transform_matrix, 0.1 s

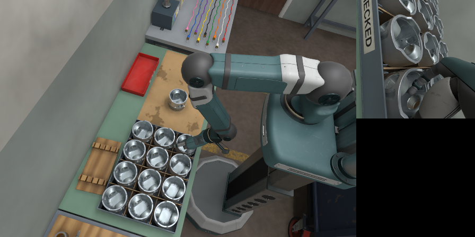R 337 25 84, 18 -34 -92, 82 58 -6, 81, tips 15 -1 125, 21 65 126, 4 125 121. Base. Camera 391 491 1069, 3 -51 -86, -96 -27 12
matrix: -0.551 0.816 0.178 0.337 0.743 0.576 -0.341 0.025 -0.380 -0.056 -0.923 0.084; gripper: 0.081; thumb: 0.015 -0.001 0.125; index: 0.021 0.065 0.126; middle: 0.004 0.125 0.121
base: 0.000 0.000 0.000

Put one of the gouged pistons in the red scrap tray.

matrix: -0.538 0.826 0.172 0.340 0.753 0.562 -0.344 0.019 -0.380 -0.056 -0.923 0.118; thumb: 0.015 -0.001 0.124; middle: 0.004 0.126 0.121
